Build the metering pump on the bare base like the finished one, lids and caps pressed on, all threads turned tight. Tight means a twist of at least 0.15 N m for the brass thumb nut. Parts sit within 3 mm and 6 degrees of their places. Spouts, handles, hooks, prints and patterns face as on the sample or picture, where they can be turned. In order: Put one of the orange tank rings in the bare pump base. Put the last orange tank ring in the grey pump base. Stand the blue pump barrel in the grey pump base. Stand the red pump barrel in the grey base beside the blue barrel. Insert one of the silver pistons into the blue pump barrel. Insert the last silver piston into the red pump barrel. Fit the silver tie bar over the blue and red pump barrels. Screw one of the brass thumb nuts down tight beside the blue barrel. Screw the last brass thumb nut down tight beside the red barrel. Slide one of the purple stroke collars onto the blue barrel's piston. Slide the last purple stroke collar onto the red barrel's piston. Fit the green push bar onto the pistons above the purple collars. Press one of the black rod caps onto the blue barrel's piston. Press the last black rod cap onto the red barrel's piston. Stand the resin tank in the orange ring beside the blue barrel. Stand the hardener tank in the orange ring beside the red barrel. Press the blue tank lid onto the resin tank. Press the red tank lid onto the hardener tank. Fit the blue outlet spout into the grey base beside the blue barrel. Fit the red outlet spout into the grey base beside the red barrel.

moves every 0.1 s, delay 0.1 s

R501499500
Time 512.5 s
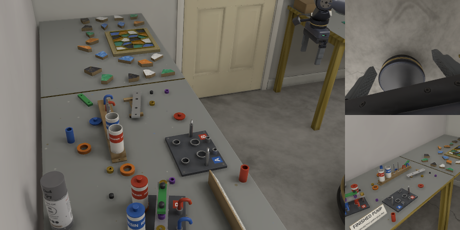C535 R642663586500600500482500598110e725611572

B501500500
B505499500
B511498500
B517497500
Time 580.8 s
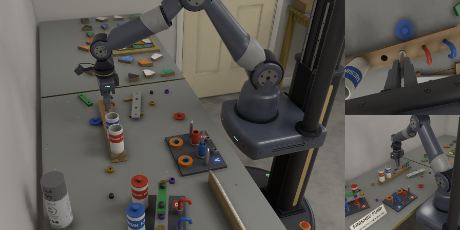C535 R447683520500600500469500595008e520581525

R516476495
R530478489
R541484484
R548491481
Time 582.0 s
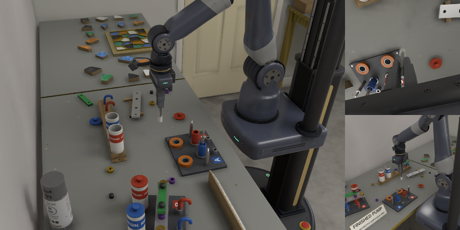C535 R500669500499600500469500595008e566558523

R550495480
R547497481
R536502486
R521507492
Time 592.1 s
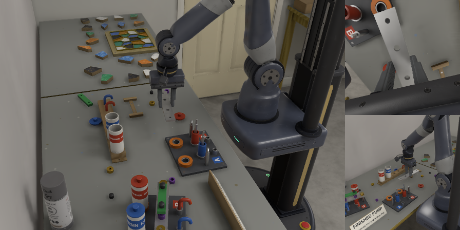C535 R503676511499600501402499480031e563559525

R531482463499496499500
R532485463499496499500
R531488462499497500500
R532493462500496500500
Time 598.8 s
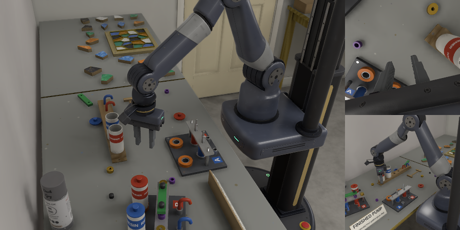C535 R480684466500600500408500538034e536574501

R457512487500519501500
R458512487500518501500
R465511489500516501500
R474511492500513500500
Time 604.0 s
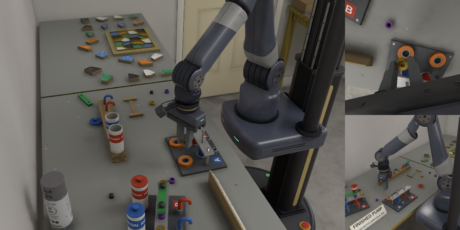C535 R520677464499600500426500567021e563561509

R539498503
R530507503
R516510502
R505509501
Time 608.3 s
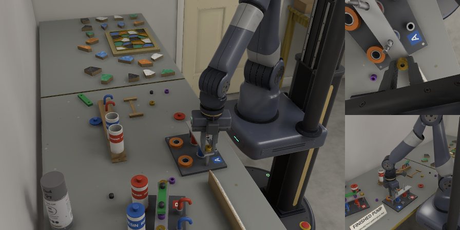C535 R533683465500600500599500489021e566560508

R500500500500537500500
R500500500500522500500
hold
hold
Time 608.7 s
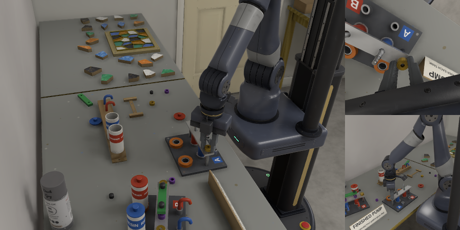C535 R533683465500600500589500455021e566560508

hold
R500500500500484500510
R500500500500466500507
R500500500500454500500
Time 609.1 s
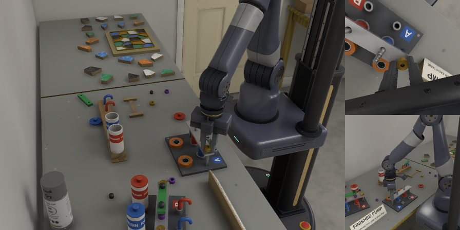C535 R533683465500600500597500477028e566560508

R500499500500448500500
R500499501500446500500
R500500501500446500500
R500500501500446500500
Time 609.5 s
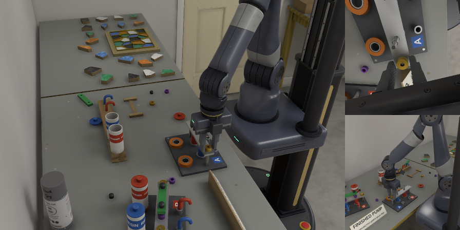C535 R533683465500600500584500554028e566560508

R500500501500446500500
R500499501500446500500
R500499501500445500500
R500500501500445500500
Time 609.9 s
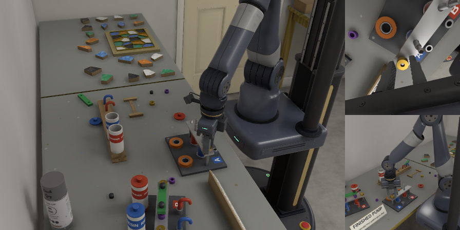C535 R533683465500600500519500598028e566560508

R500500501500445500500
R500500500500445500500
R500499500500445500500
R500499501500445500500
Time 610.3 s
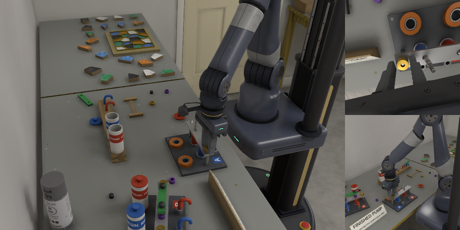C535 R533683464500600500440500580028e566560508

R500499501500446500500
R500500501501445500500
R500500501501446500500
R500500501500445500500
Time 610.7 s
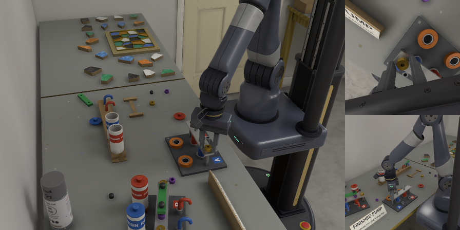C535 R533683465500600500401500511028e566560508

R500500501500446500500
R500499500500446500500
R500499500500446500500
R500500501500445500500
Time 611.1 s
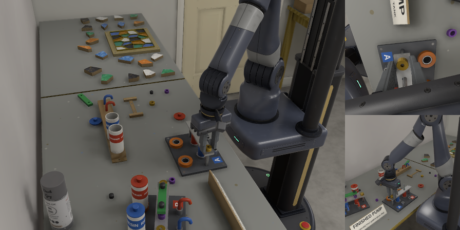C535 R533683464500600500424500435028e566560508

R500500501500445500500
R500499501500446500500
R500499501500445500500
R500500501500446500500
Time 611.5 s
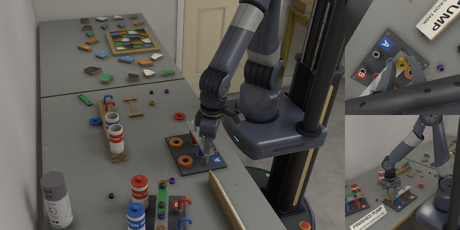C535 R533683465500600500496500400028e566560508

R500500501500447500500
R500500501500452500500
R500499501500464500484
R500499500500493500500
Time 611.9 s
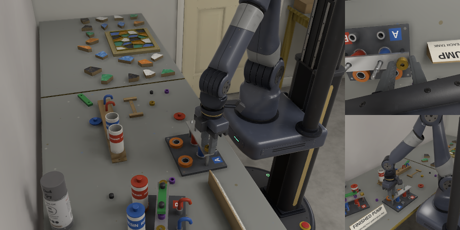C535 R533683465500600500561500421022e566560508

R500500500500523500500
R500500500500542500500
R500500500500551500500
R500500500500555500500
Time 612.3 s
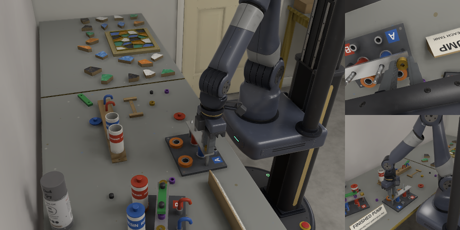C535 R533683465500600500512500401021e566560508

R500500500500556500500
R500500500500554500500
R500500500500554500500
R500500500500555500500
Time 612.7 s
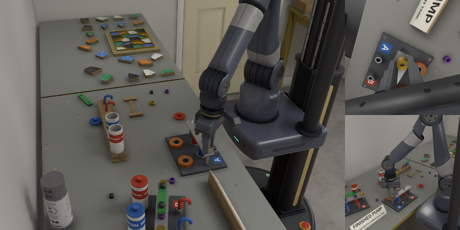C535 R533683465500600500436500423021e566560508

R500500500500555500500
R500500500500554500500
R500500500500554500500
R500500500500555500500
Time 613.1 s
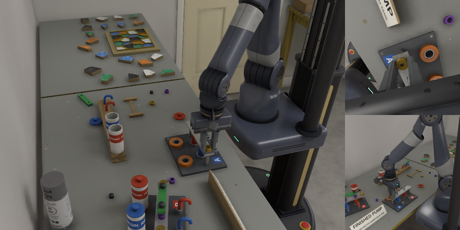C535 R533683465500600500400500495021e566560508

R500500500500555501500
R500500500500555501500
R500500500500554500500
R500500500500555500500
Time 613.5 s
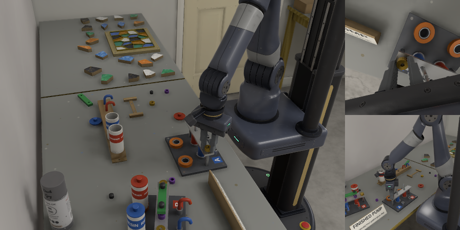C535 R533684465500600500436500576021e566560508

R500500500500554500500
R500500500500555500500
R500500500500554501500
R500500500500555501500
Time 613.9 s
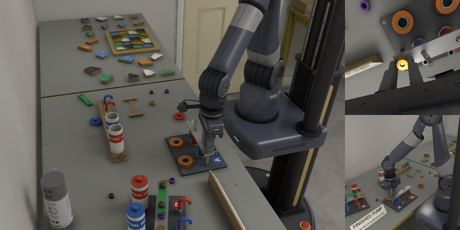C535 R533684465500600500502500600021e566560508

R500500500500554500500
R500500500500554500500
R500500500500555500500
R500500500500555500500
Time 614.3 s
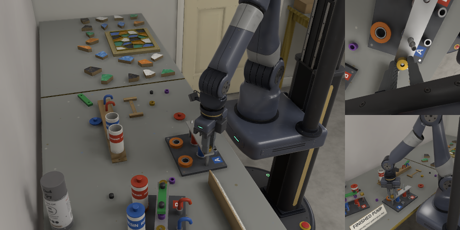C535 R533684465500600500574500567021e566561508

R500500500500555500500
R500500500500555500500
R500500500500553501500
R500500500500548500500
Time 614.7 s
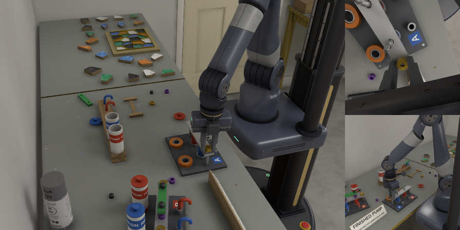C535 R533684465500600500600500492021e566561508

R500500500500539500500
R500500500500522500500
R500500500500508500500
hold
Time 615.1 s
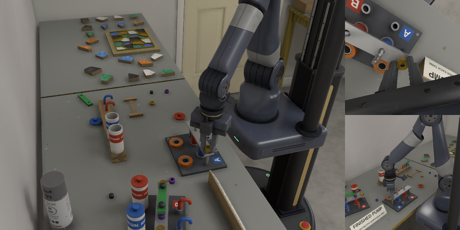C535 R533684465500600500590500456021e566561508

hold
R500500500500484500510
R500500500499466500508
R500500500499455500500
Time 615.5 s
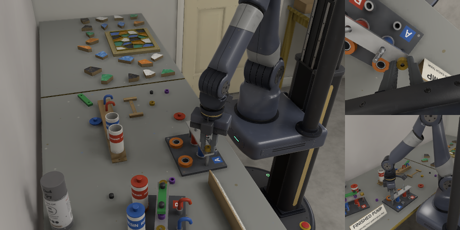C535 R533684464500600500598500478029e566561508

R500500501500449500500
R500500501500446500500
R500500501500445500500
R500499501500446500500
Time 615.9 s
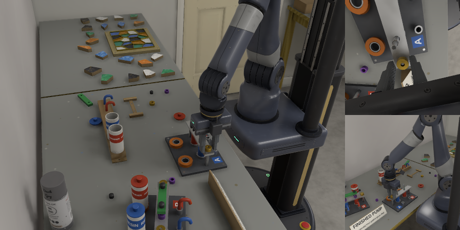C535 R533684464500600500584500554029e566561508

R500499501500445500500
R500500501500445500500
R500500501500445500500
R500499501500446500500
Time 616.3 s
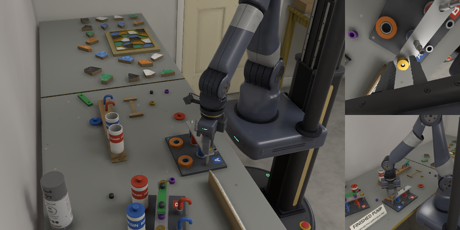C535 R533684465500600500517500598029e566561508

R500499501500446500500
R500500501500446500500
R500500501500445500500
R500500501500446500500
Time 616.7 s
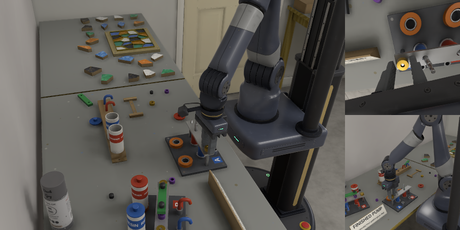C535 R533684465500600500433500574029e566560508

R500499500500446500500
R500499500500445500500
R500500501500446500500
R500500501500445500500
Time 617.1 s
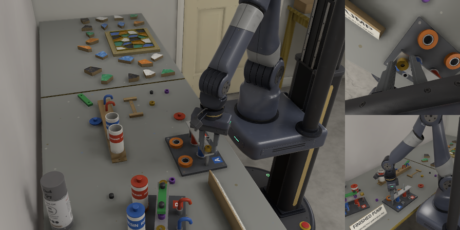C535 R533684464500600500401500511029e566560508

R500500501500446500500
R500499501500446500500
R500499501500445500500
R500500501500445500500
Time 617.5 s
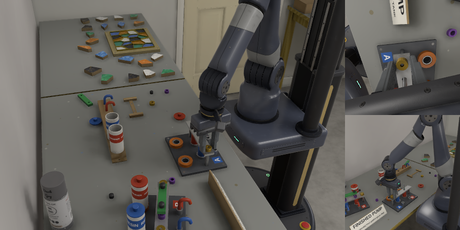C535 R533684465500600500424500435029e566560508

R500500500500445500500
R500500500500446500500
R500499501500446500500
R500499501500446500500
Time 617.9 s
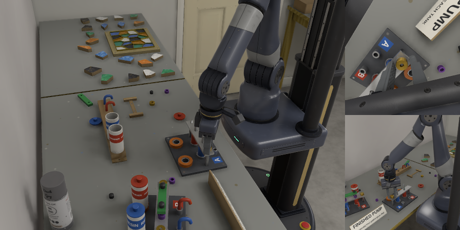C535 R533684465500600500496500400029e566561508

R500500501500447500500
R500500501500452500500
R500500501500463500483
R500499500500493500500
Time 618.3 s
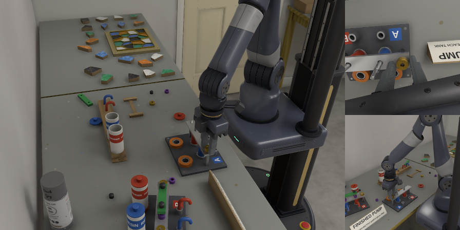C535 R533684465500600500560500420024e566561508

R500499500499523500500
R500499500499543500500
R500499500500552500500
R500499500500554500500
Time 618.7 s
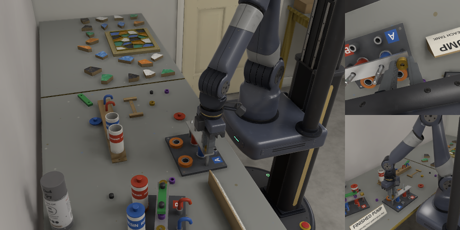C535 R533684465500600500511500401021e566561508

R500499500500554500500
R500499500500554500500
R500499500500555500500
R500499500500555500500
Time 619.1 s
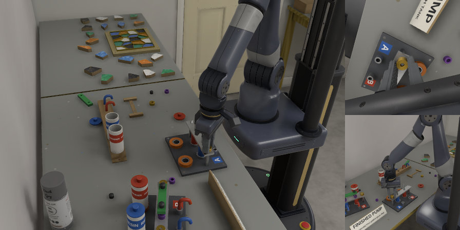C535 R533684465500600500435500424021e566561508

R500499500500554500500
R500499500500555500500
R500499500500555500500
R500500500500555500500
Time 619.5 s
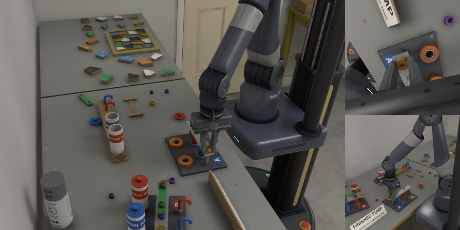C535 R533684465500600500400500495021e566561508

R500500500500554500500
R500500500500555500500
R500500500500556500500
R500500500500554500500
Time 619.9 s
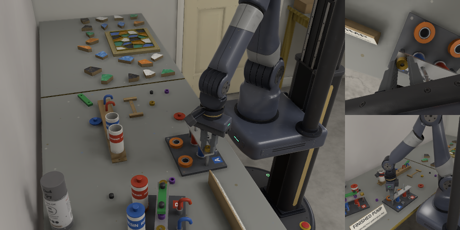C535 R533684465500600500428500570021e566561508

R499500500500555500500
R499500500500555500500
R499500500500555500500
R499500500500555500500
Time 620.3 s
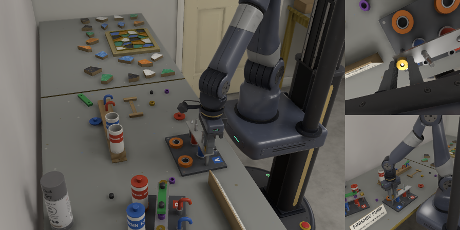C535 R533684465500600500502500600021e566561508

R499500500500554500500
R499500500500554500500
R499500500500555500500
R499500501500555500500
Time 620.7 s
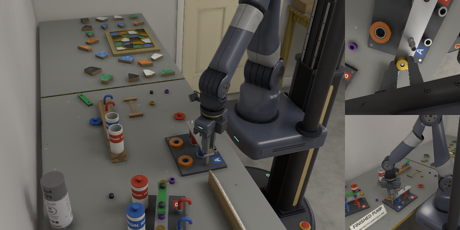C535 R533684465500600500575500567021e566561508

R500500501500554500500
R500500501500554500500
R500500501500553500500
R500500501500547500500
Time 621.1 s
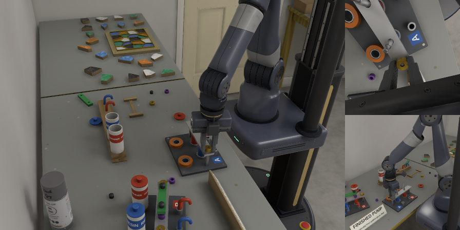C535 R533684465500600500600500492021e566561508

R500500501500539500500
R500500501500523500500
hold
hold
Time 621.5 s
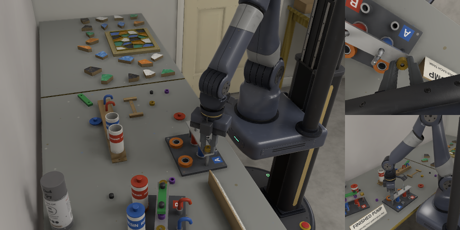C535 R533684465500600500590500456021e566561508

hold
R500500501500484500510
R500500501500467500508
R500500501500455500500
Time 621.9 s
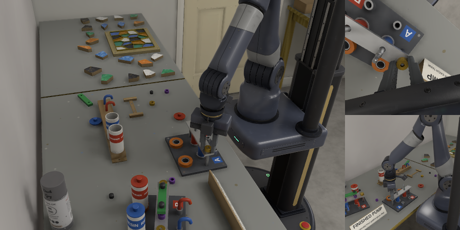C535 R533684465500600500599500487029e566561508

R500499500500449500500
R500499500500446500500
R500499501500446500500
R500500501500446500500
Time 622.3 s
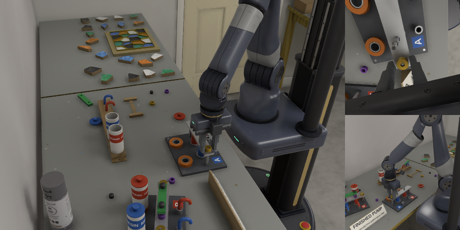C535 R533684464500600500584500554029e566561508

R500500501500445500500
R500500501500446500500
R500499501500446500500
R500499501500446500500
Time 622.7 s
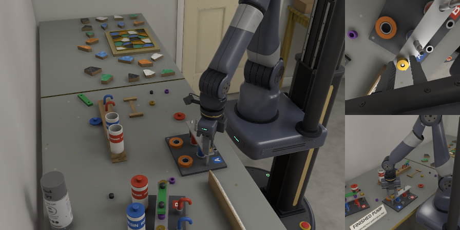C535 R533684465500600500508500600029e566561508

R500500500500446500500
R500500500500445500500
R500499501500445500500
R500499501500445500500
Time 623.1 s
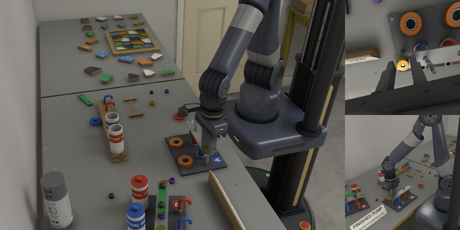C535 R533684464500600500440500580029e566561508

R500500501500446500500
R500500501500445500500
R500500501500446500500
R500500501500446500500
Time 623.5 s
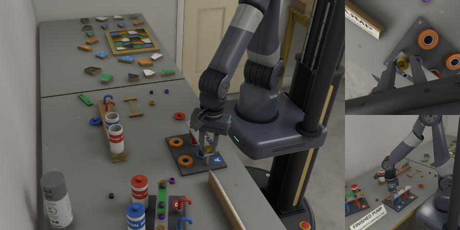C535 R533684465500600500401500511029e566561508

R500499500500446500500
R500499500500446500500
R500500501500446500500
R500500501500445500500
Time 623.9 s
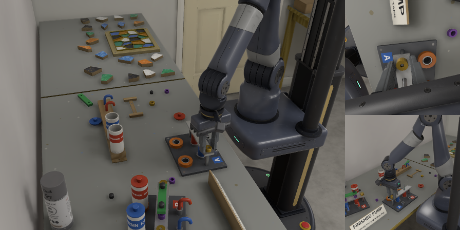C535 R533684464500600500424500435029e566561508

R500499501500446500500
R500499501500445500500
R500500501500446500500
R500500500500446500500
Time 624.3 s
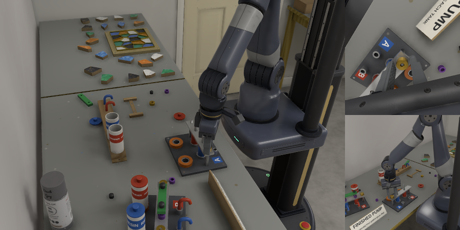C535 R533684465500600500495500400029e566561508

R500500500499447500500
R500499501499452500500
R500499501500463500483
R500500501500494500500
